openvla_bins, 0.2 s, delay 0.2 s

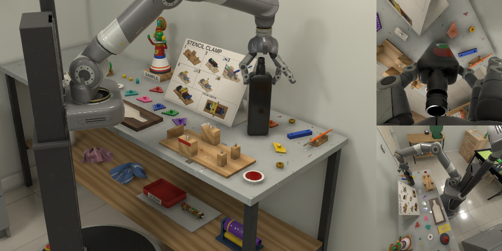R 281 -178 1948, 1 90 44, 100 -1 0, 81, tips 0 -56 176, 30 116 164, 0 48 178, -30 116 164. Base. Camera 950, -1 -89 -45

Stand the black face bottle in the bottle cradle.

127 120 124 128 128 128 110 128 128 128 128 124 130 128 128 128 128 124 130 128 128 128
